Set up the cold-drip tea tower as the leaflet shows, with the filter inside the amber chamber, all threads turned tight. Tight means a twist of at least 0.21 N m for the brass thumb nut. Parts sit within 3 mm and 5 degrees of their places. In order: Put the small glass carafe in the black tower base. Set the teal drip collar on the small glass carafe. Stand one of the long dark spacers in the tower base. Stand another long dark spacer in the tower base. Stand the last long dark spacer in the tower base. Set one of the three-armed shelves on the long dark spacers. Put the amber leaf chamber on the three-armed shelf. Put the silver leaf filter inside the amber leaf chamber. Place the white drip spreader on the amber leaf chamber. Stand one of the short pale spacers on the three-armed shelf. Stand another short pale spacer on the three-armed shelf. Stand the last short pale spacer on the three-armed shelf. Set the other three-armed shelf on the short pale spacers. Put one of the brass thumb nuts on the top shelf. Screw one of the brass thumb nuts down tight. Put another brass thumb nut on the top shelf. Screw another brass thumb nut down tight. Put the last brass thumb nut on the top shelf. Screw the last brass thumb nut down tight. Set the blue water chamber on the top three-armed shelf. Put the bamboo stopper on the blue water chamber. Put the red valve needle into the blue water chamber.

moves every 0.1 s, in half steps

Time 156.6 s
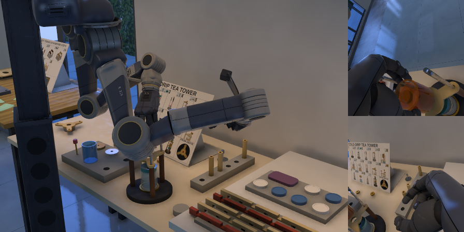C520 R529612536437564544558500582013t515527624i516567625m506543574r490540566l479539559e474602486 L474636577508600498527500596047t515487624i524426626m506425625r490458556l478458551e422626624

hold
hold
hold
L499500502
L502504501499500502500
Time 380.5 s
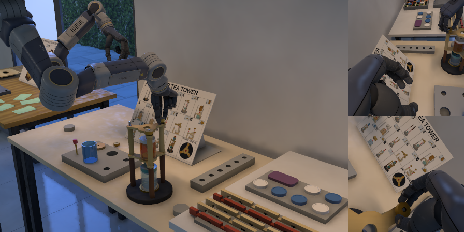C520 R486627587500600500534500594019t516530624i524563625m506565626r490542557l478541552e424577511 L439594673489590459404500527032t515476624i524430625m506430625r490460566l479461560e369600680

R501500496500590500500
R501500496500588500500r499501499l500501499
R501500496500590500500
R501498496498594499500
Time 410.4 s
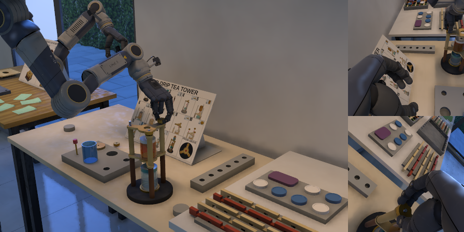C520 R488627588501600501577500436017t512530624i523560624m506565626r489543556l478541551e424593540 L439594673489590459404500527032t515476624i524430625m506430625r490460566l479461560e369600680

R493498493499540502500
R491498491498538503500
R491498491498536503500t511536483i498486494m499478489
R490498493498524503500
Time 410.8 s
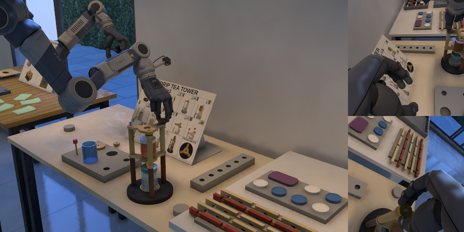C520 R488627587501600501557500418016t509531623i523559624m508566626r489543556l478541551e427592547 L439594673489590459404500527032t515476624i524430625m506430625r490460566l479461560e368600680

R489500495498508503500
R489498495498486503500t514536483m495476488e499498487
R489498495499472502500e494502474
R491498496499478502500
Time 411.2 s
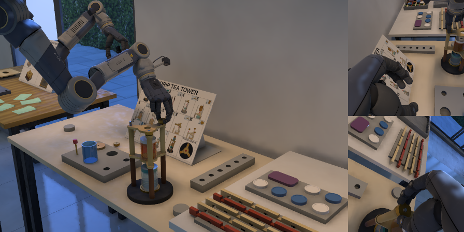C520 R488627587501600501562500422017t513531624i525559624m512565625r489543556l478541551e426592544 L439594673489590459404500527032t515476624i524430625m506430625r490460566l479461560e368600680

hold
R492498497
hold
Rt509529489i497489496m494480491
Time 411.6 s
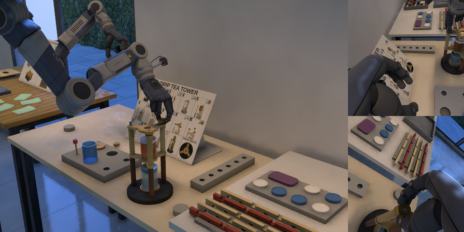C520 R488627587501600501565500424017t514531624i525560624m511565625r489543556l478541551e426592543 L439594673489590459404500527032t515476624i524430625m506430625r490460566l479461560e369600680

R493498495496498502500t503510498i499496499m497494498
R495498494496496502500t500499500i500501500m501500500
R495500494499496502500t500498500i500502500m502502500
R493500495499488502500t500497500i500503500m502503500
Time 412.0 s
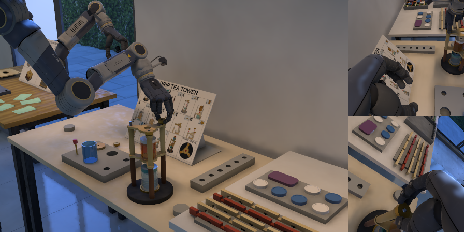C520 R488627587501600501567500426021t514528624i525562625m511567626r489543556l478541551e426592543 L439594673489591459404500527032t515476624i524430625m506430625r490460566l479461560e369600680

R495500497499458502500t500497499i500504499m501504499
R498500499497428500500t501495500i499506500m499505500r500498504l500499501
R498500499498414499500t501497500i499507500m497502500r500499503l501498505e460506435
R497500498500412500500i499504501m496500500r500498507l500499504
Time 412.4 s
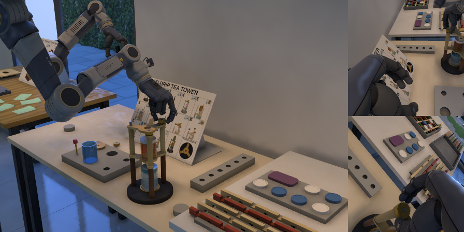C520 R488627587500600500593500464031t514524624i524568625m510571626r490542558l478540553e419594533 L439594673489590459404500527032t515476624i524430625m506430625r490460566l479461560e369600680

R496500499500412500500m497498500r500500504l501499503e466492434
R497500500500418500500m498499500r500500504l500500502
R498498499501450498500r500500502
Rr500500502l500500502
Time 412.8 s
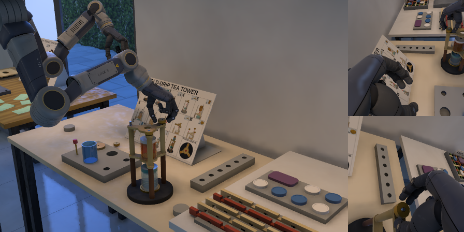C520 R488627587501600500598499517031t514523624i524570625m507570625r490541563l478540556e413592521 L439594673489591459404500527032t515476624i524430625m506430625r490460566l479461560e369600680

R497498500500498500500r500500502
Rr500500502l501500502
Rt501504500i500496500m500495500r500499502l501500502
R498500499i500495500
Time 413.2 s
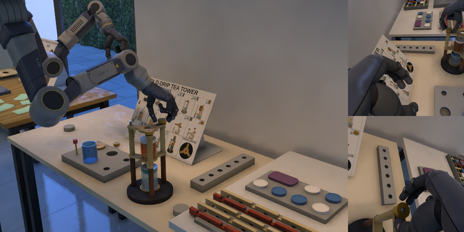C520 R488627587501600500598499518030t515524624i524569625m507569626r490541566l479539559e413592521 L439594673489591459404500527032t515476624i524430625m506430625r490460566l479461560e369600680

Rt500504500i500495500m500494500
Rt500504500i500495500m500494500
Rt500499500i500495500m500494500
Ri500495500m499500499
Rt501514496i499494498m499493496r500500498l500500499
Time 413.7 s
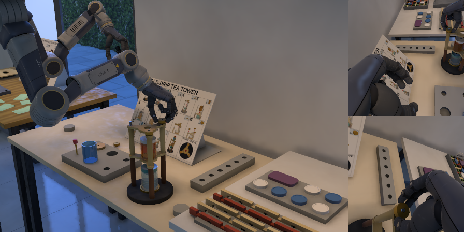C520 R488627587501600500598499518022t515525624i524562626m506564626r490540566l479539559e413592521 L439594673489591459404500527032t515476624i524430625m506430625r490460566l479461560e369600680

Rt503529490i498489495m499487493r500500497l500500497
R496498499500502500500t504534487i497486494m499484493
R497498498500514500500t502527491i498489496m499486495r500500497l501501497
R497498498500530500500t502525491i498488496r500500497l501501498
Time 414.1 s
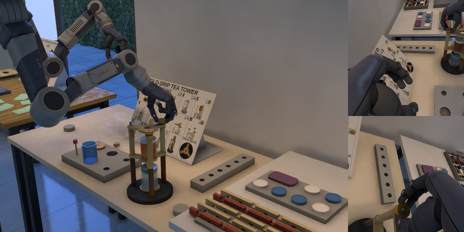C520 R487627587500600500599500511018t514530624i524562625m506564626r490540563l479540556e413593522 L439594673489591459404500527032t515476624i524430625m506430625r490460566l479461560e369600680

R497498498500536500500t503529489i497486495m500483493l501501498
R497498498500538500500t505532486i497484494m500481491r500500497l500500498
R498498496500538500500t507535484i496483493m499479490l500500498e520500524
R498498496500534500500m498478489r500501497l500500498
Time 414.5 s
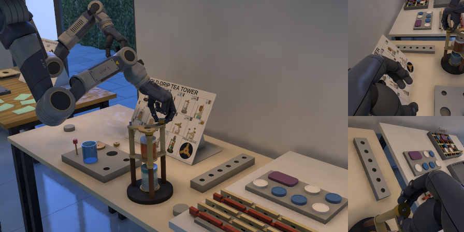C520 R487627587501600500599500484016t510531623i524561625m505564626r490540560l479540553e415595528 L439594673489590459404500527032t515476624i524430625m506430625r490460566l479461560e369600680

R498498496500522500500t510535484r500501497l500501498
R497498493500506500500t512534484l500501498
R497498493499486502500
R497498493499472502500t513534484i497483493r500501499
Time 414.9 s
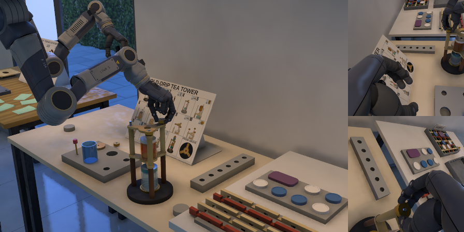C520 R487627587500600500599500485016t510531623i524561625m504563625r490541557l478541551e416595528 L439594673489590459404500527032t515476624i524430625m506430625r490460566l479461560e369600680

R497498493500478500500
hold
R500498497500498500500i495482492m501481490r500501499
hold
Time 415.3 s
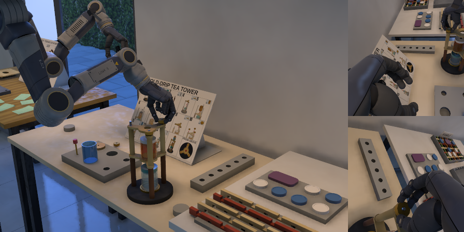C520 R487627587500600500600500493016t513531623i525562625m505562625r490542556l478542551e414595526 L439594673489591459404500527032t515476624i524430625m506430625r490460566l479461560e369600680

Rt507526489i496485494m501486493
Rt502510497i499495498m499495498
Rt499500500i501500500m498500500r500499501
Rt500499500i500502500m499502500
Rt500498500i500503500m499503500
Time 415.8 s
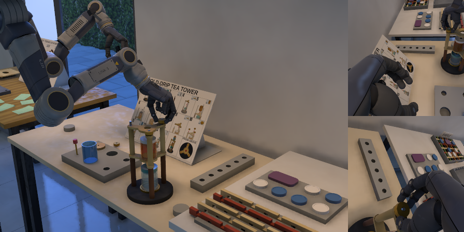C520 R487627587500600500600500493021t513528624i526564625m504564625r490542557l478542551e415595526 L439594673489591459404500527032t515476624i524430625m506430625r490460566l479461560e369600680

Rt501497500i500504500m500504500
Rt501493500i500508500m501508500r500499502l500500503
Rt502493500i498507500r500499506l500499503
Rt501496500m502504500l501498506
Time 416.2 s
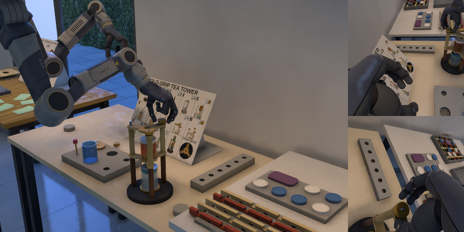C520 R488627586500600500600500493035t514522624i525571625m505572625r490540561l478541554e415595526 L439594673489591459404500527032t515476624i524430625m506430625r490460566l479461560e369600680

Ri498501500
Rr500500502l500500503
Rr500500502l500500502
R497496500r500500502
R497486500r500500502
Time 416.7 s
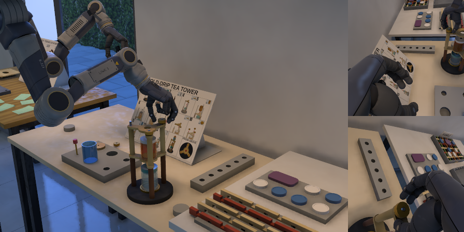C520 R487627587500600500600500493035t515521624i524572625m506572625r490540564l478540558e415594526 L439594673489591459404500527032t515476624i524430625m506430625r490460566l479461560e369600680

R497474500l500500501
R497466498r500500501
R498464499e521484495
R498476499
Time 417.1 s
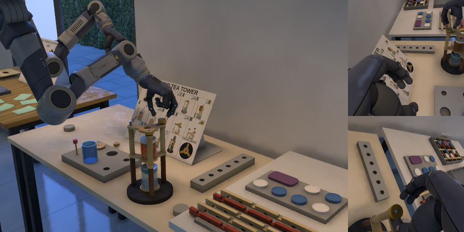C520 R487621586500600500600500492035t515521624i524572625m506572625r490540566l478540559e417592526 L439594673489591459404500527032t515476624i524430625m506430625r490460566l479461560e369600680

hold
Rl501499500
hold
B499501501
B495506508
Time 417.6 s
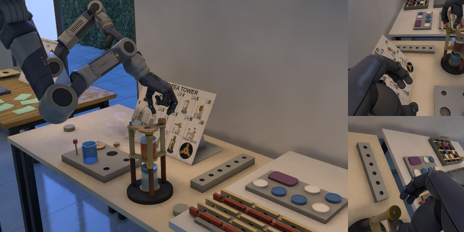C520 R487620587500600500600500493035t515521624i524572625m506572625r490540566l479539559e418592526 L439594673489591459404500527032t515476624i524430625m506430625r490460566l479461560e368600680

B486516521
B476527536
B468536547
B464541555
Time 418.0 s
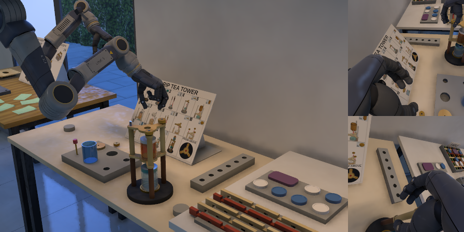C520 R476620607500600501600500502035t515521624i524572625m506572625r490540566l479539559e412592540 L419594688492591458402500518032t515476624i524430625m506430625r490460566l479461560e347600689

B462543557
B463541554
B468535547
B476527537
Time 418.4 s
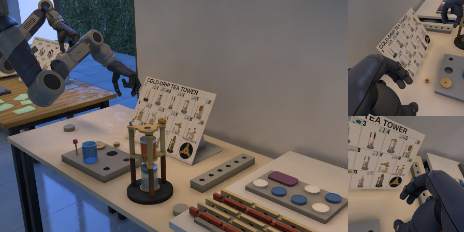C520 R450619640500600500598500519035t515521624i524572625m506572625r490540566l479539559e399592563 L380594712500590457400501501032t515476624i524430625m506430625r490460566l479461560e312600699

B486516523
B495506508
hold
hold
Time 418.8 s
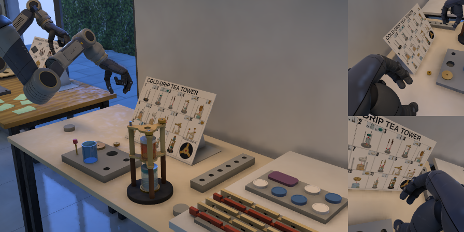C520 R444620647500600500597500522035t515521624i524572625m506572625r490540566l479539559e396592568 L372594715502590457400500497032t515476624i524430625m506430625r490460566l479461560e303600701

hold
hold
hold
hold
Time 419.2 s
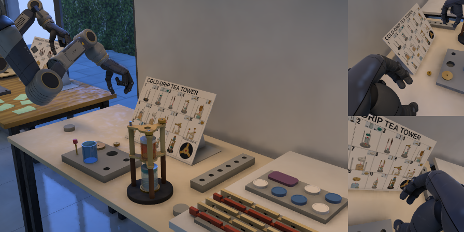C520 R444619647500600500597500523035t515521624i524572625m506572625r490540566l479539559e396592568 L372594715501591458400500497032t515476624i524430625m506430625r490460566l479461560e303600701

hold
hold
hold
R493520510500496500500t500495501i500505501m500505500
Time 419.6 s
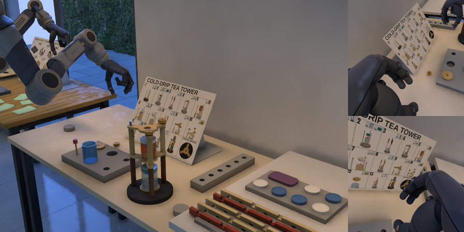C520 R444620647500600500597500523035t515521624i524572625m506572625r490540566l479539559e396592568 L372594715501591457400500497032t515476624i524430625m506430625r490460566l479461560e303600701

R484544523500492500500
R480564535500488500500i500504500
R479576539500484500500e488512513
R480584542501482498500e490510515
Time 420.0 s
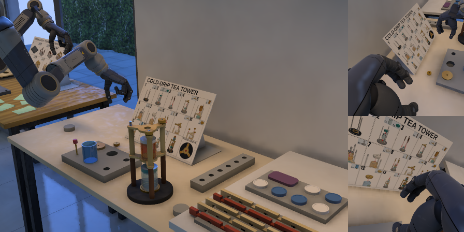C520 R441633653500600500595501531045t514517625i524576625m506577625r490540566l479539559e393595570 L372594715501591458400500497032t515476624i524430625m506430625r490460566l479461560e303600701

R479586544501480498500e490510517
R477586545501478498500e494508523
R476588544500478500500e499506526
R476588544500480500500e501504533
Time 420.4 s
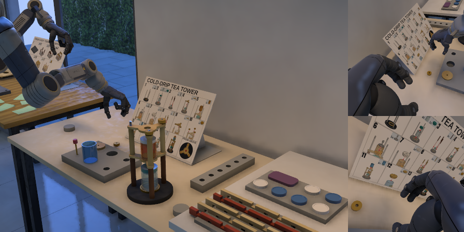C520 R437652663500600499589500546045t514517625i524576625m506577625r490540566l479539559e392596575 L372594715501591458400500497032t515476624i524430625m506430625r490460566l479461560e303600701

R477586545503480500500e503502537
R479584544503482500500e504500542
R481580538501484498500e504498547
R486568527501488498500e503498544
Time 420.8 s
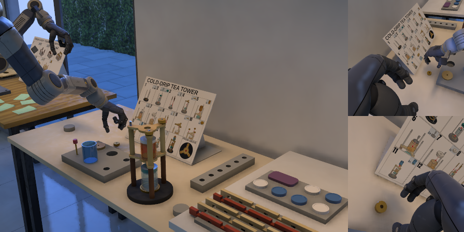C520 R432671673500600499582500558045t514517625i524576625m506577625r490540566l479539559e393597584 L372594715501591458400500497032t515476624i524430625m506430625r490460566l479461560e303600701

R492554519
R496530509502498501500
hold
hold
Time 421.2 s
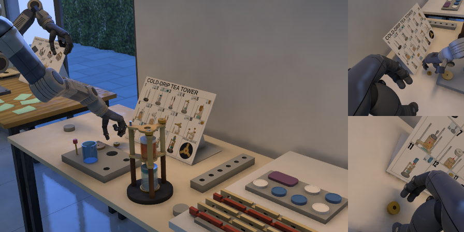C520 R431679676500600500580501560045t514517625i524576625m506577625r490540566l479539559e392596589 L372594715501591458400500497032t515476624i524430625m506430625r490460566l479461560e303600701

R500498497501500498500
hold
R498498499
hold
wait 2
